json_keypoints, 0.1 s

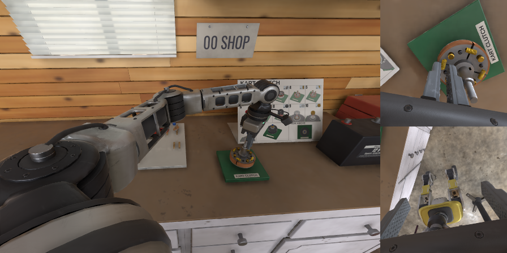R 326 -103 433, 0 0 -100, 0 -100 0, 110. L 539 248 91, -1 1 -100, -98 -18 1, 10. Base. Head 50 33. Camera 97 68 446, 54 64 -54, 77 -64 0
{"right": {"points": [325.6, -103.4, 553.1, 325.6, -38.4, 433.1, 325.6, -168.4, 433.1]}, "left": {"points": [539.9, 246.9, 210.9, 523.9, 245.2, 91.0, 553.9, 250.7, 90.8]}, "base": [0.0, 0.0, 0.000], "head": [0.873, 0.575]}

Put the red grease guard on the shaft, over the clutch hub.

{"right": {"points": [325.5, -103.5, 553.1, 325.5, -38.5, 433.1, 325.5, -168.5, 433.1]}, "left": {"points": [537.5, 253.5, 253.8, 522.1, 251.3, 133.8, 552.0, 257.1, 133.7]}, "base": [-0.3, -0.1, 0.000]}
